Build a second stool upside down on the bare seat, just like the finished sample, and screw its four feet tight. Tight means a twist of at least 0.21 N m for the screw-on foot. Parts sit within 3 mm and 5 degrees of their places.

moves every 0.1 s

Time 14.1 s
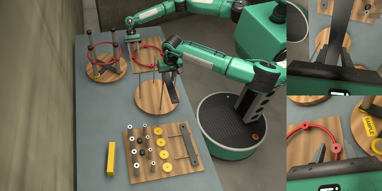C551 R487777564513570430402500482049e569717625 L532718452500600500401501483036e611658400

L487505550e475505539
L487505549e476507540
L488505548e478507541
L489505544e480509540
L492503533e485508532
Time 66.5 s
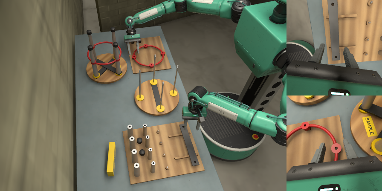C551 R487777564513570430402500482049e569717625 L563762405499598480400500504052e639693363

L501503478505485500500
L501506485504488501500
L502508492503491501500
L501506497502495500500
L501502499500498500500
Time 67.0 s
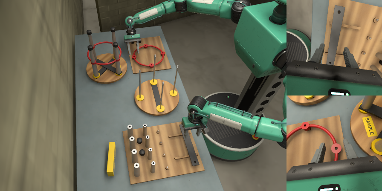C551 R487777564513570430402500482049e569717625 L563766398503599487401500483052e643695361

hold
hold
hold
L501504500
L501510500
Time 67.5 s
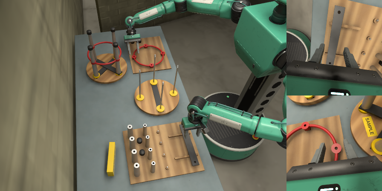C551 R487777564513570430402500482049e569717625 L563766398502599487401500483052e643695361

L501517500
L500522500
L501526500
L501527500
L501526500
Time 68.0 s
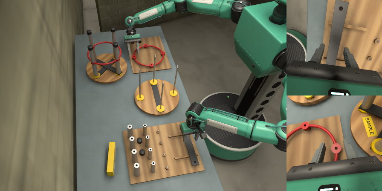C551 R487777564513570430402500482049e569717625 L563779398503599487401500483052e642701362

L501523500e495509503
L501518500e495507503
L501512500e497506502
L501506500e498502501
L501501500
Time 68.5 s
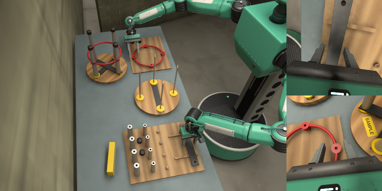C551 R487777564513570430402500482049e569718625 L563788398503599487401500483052e640704363

hold
L501499500500500500460
L501499500501500500460
L501499500501500500460
L501499499500500501464
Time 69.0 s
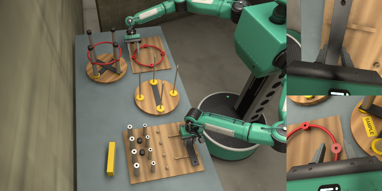C551 R487777564513570430402500482049e569718625 L563788398503599487401500483036e640704363

hold
hold
L501499500
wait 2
L501491500500502500500
L500481502500504500500
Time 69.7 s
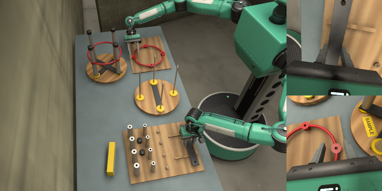C551 R487777564513570430402500482049e569718625 L563787398502599487401500484036e641704362

L496469508500508500500
L493459515500514500500
L490455521500517500500
L488455524500518500500e484480509
L487456527500518500500e482478511
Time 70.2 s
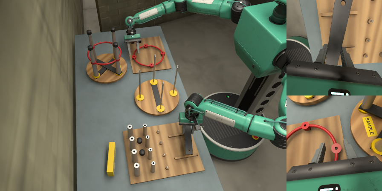C551 R487777564513570430402500482049e569717625 L559767407499599487401500510036e637696364

L487456528500518501500
L487458528500518500500
L487457527500518500500
L486457528500518500500
L486457528500518500500e481480517
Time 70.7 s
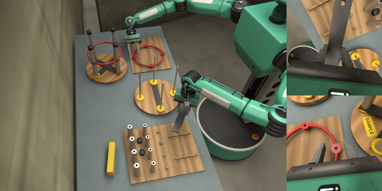C551 R487777564513570430402500482049e569717625 L551744422494599488410500544036e628686371

L487459528500517501500e481481518
L487460529500517501500e481484519
L486464531500518500500e480486521
L485469532500518500500e478487524
L484475533500518501500e478489525
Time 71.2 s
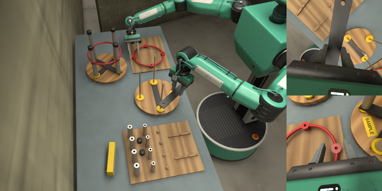C551 R487777564513570430402500482049e569717625 L543724439491599491431500572036e618676382

L483480535500518501500e478493526
L483486538500518500500e476494530
L482491539500518500500e476498531
L481497541500517501500e476503532
L480502542501517501500e476503535
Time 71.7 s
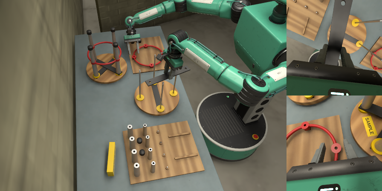C551 R487777564513570430402500482049e569717625 L533719461488599494459500591036e606674398

L481506542500517501500
L482507540500516501500
L487505531500513500500
L492503519500508500500
L497501509501504501500
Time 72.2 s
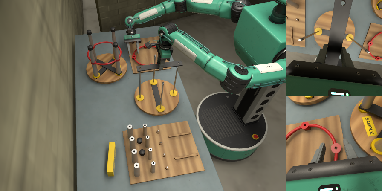C551 R487777564513570430402500482049e569717625 L524722480487599498485500599036e597676414

hold
hold
hold
L501501499
L501505499500499500500
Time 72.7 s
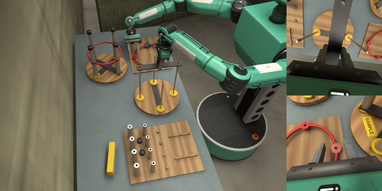C551 R487777564513570430402500482049e569717625 L524723481486599499486499599036e597677414

L502506499
L502506499
L502508499
L502512499e498506501
L502521499e497510501
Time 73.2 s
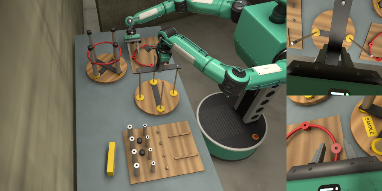C551 R487777564513570430402500482049e569717625 L524729481486599499485499599036e596680414

L502530499e497515500
L501538499e497522499
L501541499e496523501
L502543499e497523501
L502542500e497525502
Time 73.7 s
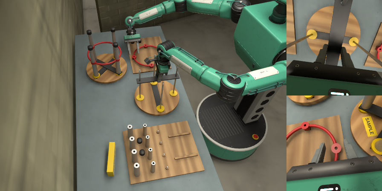C551 R487777564513570430402500482049e569717625 L524751481486599499485499599036e595690413

L501542500e496525505
L502543499e496523505
L502542499
L501539500
L502533500
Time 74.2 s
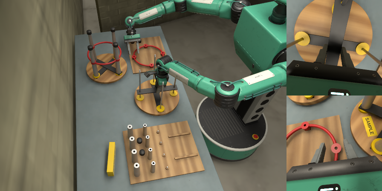C551 R487777564513570430402500482049e569717625 L524775481487599499485499599036e595703414

L502526499
L502517499
L501511500
L501504500
hold
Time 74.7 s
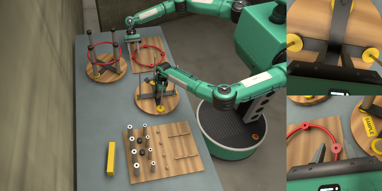C551 R487777564513570430402500482049e569717625 L524785481487599499485499599036e595710415

L502497499
hold
L501499499500500500510
hold
hold
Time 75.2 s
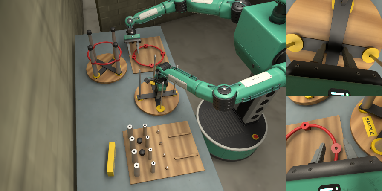C551 R487777564513570430402500482049e569717625 L524785481487599499485499599046e595710415

hold
L502498500
L502491500
L501482499e499489500
L501469499
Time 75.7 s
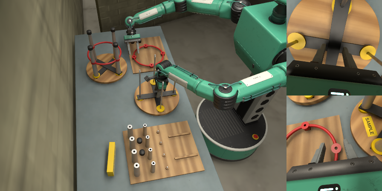C551 R487777564513570430402500482049e569718625 L524780481487599499485499599046e595707414

L500459498
L500453497500500501500
Re499502496 L499450495e501474498
L497449492499500501500
L495450489499500502500
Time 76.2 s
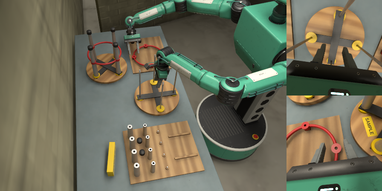C551 R487777564513570430402500482049e569718625 L522754478485599498485500599046e596693412

L492454483499500504500
L488458476499500505503
L484469468499500506500e507487489
L480481461499500508500e508492486
L478494457499500509500e508499485
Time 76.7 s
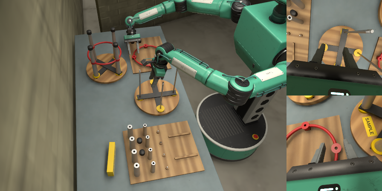C551 R487777564513570430402500482049e569717625 L513738462473596496485499599049e600684405

L476501456498499510500
L475503454498499510500
L476503455498500510500
L477503454498500510500
L477504454498500510503
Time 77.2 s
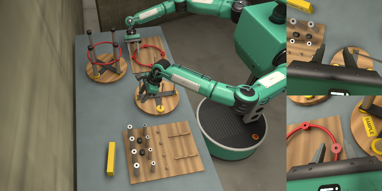C551 R487777564513570430402500482049e569718625 L498740437456590493484500599049e604688396

L477505455498500511500e506510490
L477507456498500511500e504509493
L478512458498500511500e504515494
L479520461498500512500
L484528470498500513500
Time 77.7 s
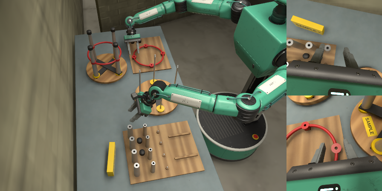C551 R487777564513570430402500482049e569718625 L485748415438578491484500599052e607695391

L489533480498499512503
L495528489499499508500
L499519497499500505500
L501509500
L501502500
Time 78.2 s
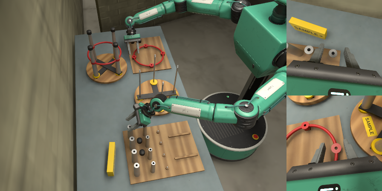C551 R487777564513570430402500482049e569718625 L482759411430571489484500599055e609704389

hold
hold
L501506500
L501513500
L502521500
L502525500500500501500
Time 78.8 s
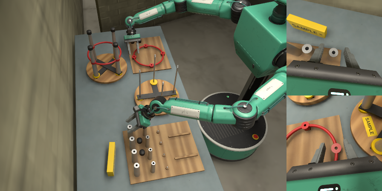C551 R487777564513570430402500482049e569718625 L482765411431571489484499599055e608707390

L501522500
L501515499
L502507499
hold
hold
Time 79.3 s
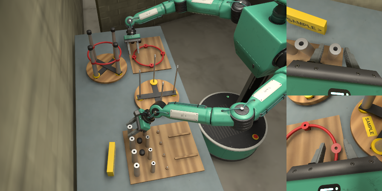C551 R487777564513570430402500482049e569718625 L482772411430571489484499599055e608711391

L501499499500500500460
L501499500500500500460
L502499500500500500460e496498504
L502499500500500500472
L502497500
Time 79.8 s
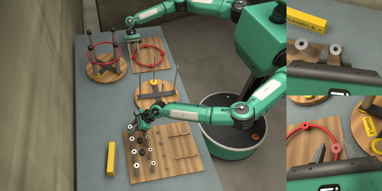C551 R487777564513570430402500482049e569718625 L482772411430571489484500599028e608710391

L501490500
L501481500
L502469500
L502460501
L505457510501499500500
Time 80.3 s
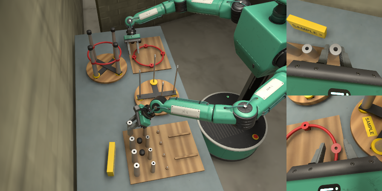C551 R487777564513570430402500482049e569718625 L482760411430571489484500599028e609705389

L508458520501497500500
L510459528500497500500
L512462533499497500500e495477507
L513463536500497500500
L513464537500497500500
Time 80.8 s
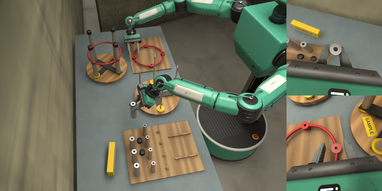C551 R487777564513570430402500482049e569718625 L488739427431571485479499598028e608692390

L513464536500496500500
L513464536500496500500
L513464537500497500500
L513464537500497500500
L513464537500497500500e491478521
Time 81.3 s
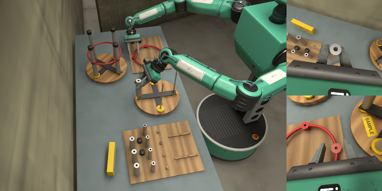C551 R487777564513570430402500482049e569718625 L495720447432571480472500596028e604681398

L514466537500497500500e491478523
L514468539500497500500e491480525
L515471541500497500500
L515475543500496500500
L516481545500496500500
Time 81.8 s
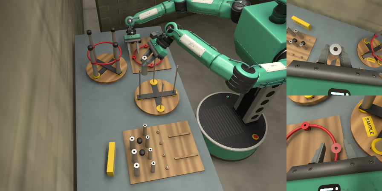C551 R487777564513570430402500482049e569718625 L502704469434571476466500594028e600670411

L517489547501497500500
L517494548501497501500
L516501545500497501500e490495536
L515505542500497500500
L512506532500498500500
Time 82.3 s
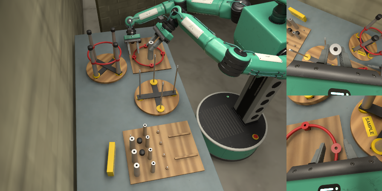C551 R487777564513570430402500482049e569718625 L511703495435571472461500592028e595666429

L509504521500498500500
L505502509
hold
hold
hold
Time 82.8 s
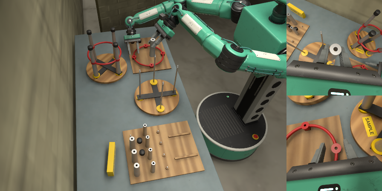C551 R487777564513570430402500482049e569718625 L513704500436571471459500591028e594666434

L507500505
L512501511
L512502512
L509503509
L506505505500500499500
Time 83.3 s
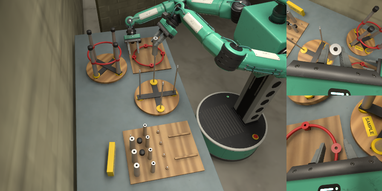C551 R487777564513570430402500482049e569718625 L517706505436571471459500591028e594667436

L503507501
L502509499
L502512499
L502518499
L502526500
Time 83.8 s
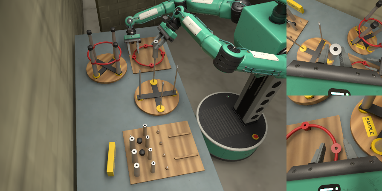C551 R487777564513570430402500482049e569718625 L518713505436572471459500591028e593670436

L501536500
L501542500e494521502
L502544499e495521501
L502544499e495524502
L502544499e495526503
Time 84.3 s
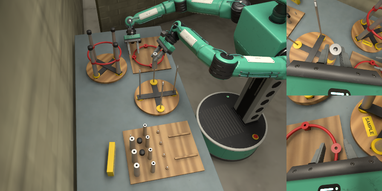C551 R487777564513570430402500482049e569718625 L518736505436572471459500591028e590681436

L502544499e496525503
L502544499
L502542500
L502535500
L502527500
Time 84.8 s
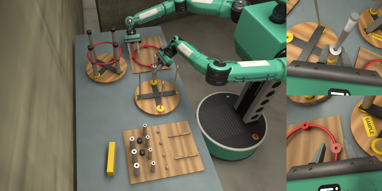C551 R487777564513570430402500482049e569718625 L518760505437572471459500591028e588695438

L502518499
L501512499
L501505499
hold
hold
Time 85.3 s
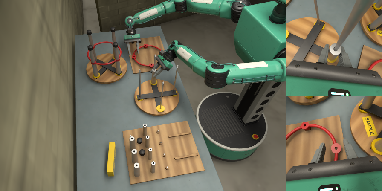C551 R487777564513570430402500482049e569718625 L518766505437572471459500591028e588698439

L501499500500500500518
hold
hold
L502499499
L502494499
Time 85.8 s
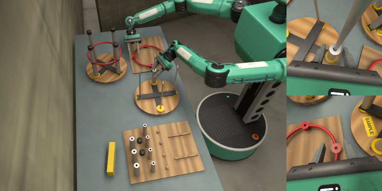C551 R487777564513570430402500482049e569718625 L518766506437572471459500591046e588699439

L501486499
L501473499
L501459499
L501450500e502472499
L501447500e503471499
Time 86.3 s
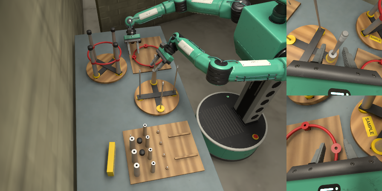C551 R487777564513570430402500482049e569718625 L518749505437572471459500591046e589689437

L501446499e504473498
L501447498e505474498
L500452492e506476495
L497459482500501501500
L493470469500502501500
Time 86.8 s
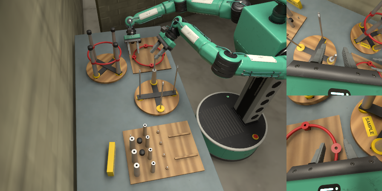C551 R487777564513570430402500482049e569718625 L517723502436571472460500592046e592675433

L490482457500502500500
L488491450500503500503
L487497448500503500500
L488502448500503500500
L488506449500503500500e513506467
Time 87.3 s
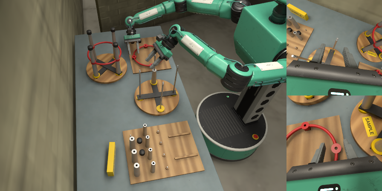C551 R487777564513570430402500482049e569718625 L509719476435571475465500594049e598675412

L488509450500503501500
L489512450500503501500
L489516451500503500500
L488518451500503500500
L489520452500504500503
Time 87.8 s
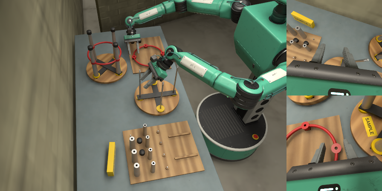C551 R487777564513570430402500482049e569718625 L501726449433571479470500595049e606681396

L490522453500504500500
L490522453500503501500
L490522454500503501500
L489522454500503500500e509515488
L489522453500503500500e507513491
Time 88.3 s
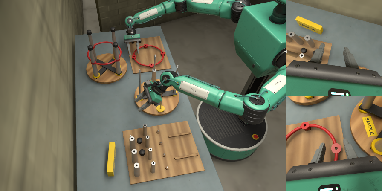C551 R487777564513570430402500482049e569718625 L494739424432571484477500597052e612690385

L489522453500503501500
L490522454501503501500
L490523455500503500503
L491526458500503500500
L493524469500503501500
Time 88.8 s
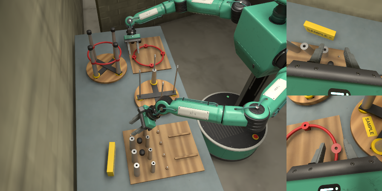C551 R487777564513570430402500482049e569718625 L487753399431571488482499598055e615699382

L497519480
L499512491
L501505497500500500500
L501500500
hold
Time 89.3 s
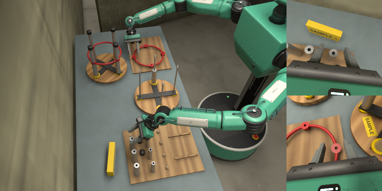C551 R487777564513570430402500482049e569718625 L485759394430571489484499599055e615703382

hold
L501505500
L501512501
L501520500
L502525500e494513507
